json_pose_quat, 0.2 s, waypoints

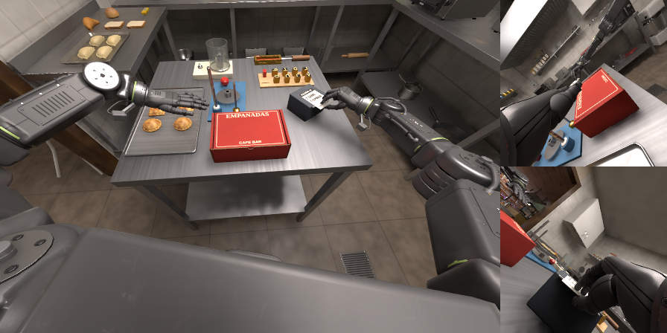R 707 -183 80, 39 62 -68, 36 58 73, 7, tips 13 27 105, 20 45 105, 5 47 105, -8 33 56, -18 33 50. L 488 282 121, 11 -27 -96, -37 88 -29, 25, tips 46 -87 62, 22 -121 81, 3 -129 86, -15 -122 82, -33 -103 71. Base. Head 9 58. Camera 122 11 491, 53 9 -85, 16 -99 0
{"right": {"position": [0.707, -0.183, 0.080], "rotation": [0.111, 0.255, 0.881, 0.384], "gripper": 0.007, "thumb": [0.013, 0.027, 0.105], "index": [0.020, 0.045, 0.105], "middle": [0.005, 0.047, 0.105], "ring": [-0.008, 0.033, 0.056], "little": [-0.018, 0.033, 0.050]}, "left": {"position": [0.488, 0.282, 0.121], "rotation": [0.027, -0.195, 0.970, -0.146], "gripper": 0.025, "thumb": [0.046, -0.087, 0.062], "index": [0.022, -0.121, 0.081], "middle": [0.003, -0.129, 0.086], "ring": [-0.015, -0.122, 0.082], "little": [-0.033, -0.103, 0.071]}, "base": [0.000, 0.000, 0.000], "head": [0.162, 1.007]}

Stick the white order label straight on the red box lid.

{"right": {"position": [0.707, -0.182, 0.079], "rotation": [0.110, 0.248, 0.883, 0.383], "gripper": 0.000, "thumb": [0.014, 0.034, 0.102], "index": [0.019, 0.040, 0.104], "middle": [0.005, 0.041, 0.103], "ring": [-0.008, 0.034, 0.052], "little": [-0.017, 0.033, 0.047]}, "left": {"rotation": [0.025, -0.200, 0.968, -0.146], "middle": [0.004, -0.128, 0.086], "ring": [-0.015, -0.121, 0.082], "little": [-0.034, -0.103, 0.071]}, "base": [0.000, 0.000, 0.001]}
